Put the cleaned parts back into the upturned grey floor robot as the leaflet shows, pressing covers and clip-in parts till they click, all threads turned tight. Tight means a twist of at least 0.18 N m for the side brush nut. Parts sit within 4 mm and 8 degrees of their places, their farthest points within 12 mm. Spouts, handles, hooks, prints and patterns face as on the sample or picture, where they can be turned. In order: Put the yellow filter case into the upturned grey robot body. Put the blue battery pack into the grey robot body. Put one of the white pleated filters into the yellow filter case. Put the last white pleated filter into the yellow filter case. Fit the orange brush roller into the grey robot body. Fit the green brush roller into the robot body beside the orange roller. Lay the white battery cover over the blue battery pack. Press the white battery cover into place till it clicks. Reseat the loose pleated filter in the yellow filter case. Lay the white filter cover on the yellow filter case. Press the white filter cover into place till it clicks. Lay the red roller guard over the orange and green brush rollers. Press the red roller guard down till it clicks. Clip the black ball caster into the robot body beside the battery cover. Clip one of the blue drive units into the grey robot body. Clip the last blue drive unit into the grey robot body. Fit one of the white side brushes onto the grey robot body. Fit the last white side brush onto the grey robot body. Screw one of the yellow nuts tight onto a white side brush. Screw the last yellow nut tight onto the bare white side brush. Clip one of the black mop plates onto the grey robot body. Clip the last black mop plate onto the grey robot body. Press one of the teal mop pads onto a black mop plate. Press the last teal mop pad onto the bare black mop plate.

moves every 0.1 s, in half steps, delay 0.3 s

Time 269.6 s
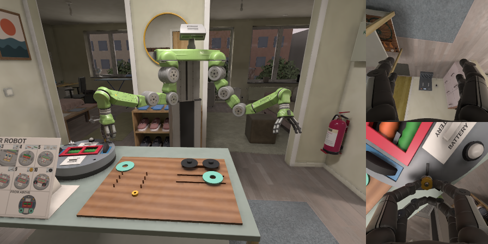C518 R389603496500600500436500576018t519483646i518517646m482505641r482495641e444556544 L668608514500590456600500500126t518574647i518426647m482426647r482574647e611588577

R500502483500584500500
R497502482500584500500
R496502485500566500500
R497502492500532500500
hold
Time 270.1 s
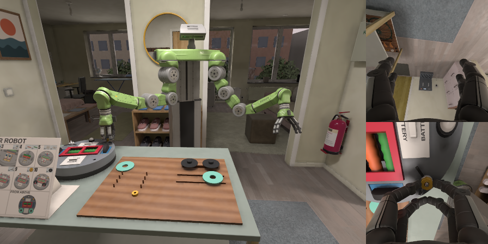C518 R390603493500600500501500600018t519483646i518517646m482506641r482495642e444560542 L668608514500590456600500500126t518574647i518426647m482426647r482574647e611588577

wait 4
R498500497
hold
hold
R494500492501546502500
R491500484501592502500
R487502482500608500500e493498500
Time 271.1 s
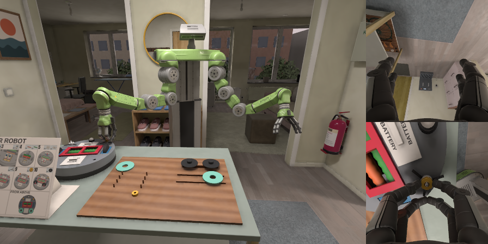C518 R390603492500600500523500597018t519483646i518517646m482506641r482495642e443561541 L668608514500590456600500500126t518574647i518426647m482426647r482574647e611588577

R485502486500602500500e494488505
R488502491500564500500e499490508
Re503496510
R498500497501504502500
hold
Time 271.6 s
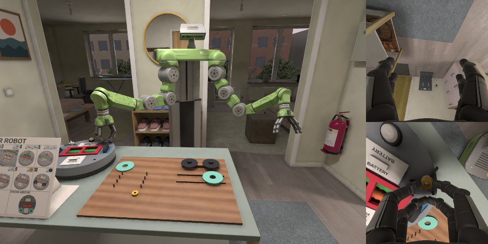C518 R388603489501600500581500558018t518483646i518517646m482506641r482495642e441562538 L668608514500590456600500500126t518574647i518426647m482426647r482574647e611587577

hold
R494502495500532500500
R488502494500562500500
R485502494500574500500e492496506
R486502495502570499500e496490508
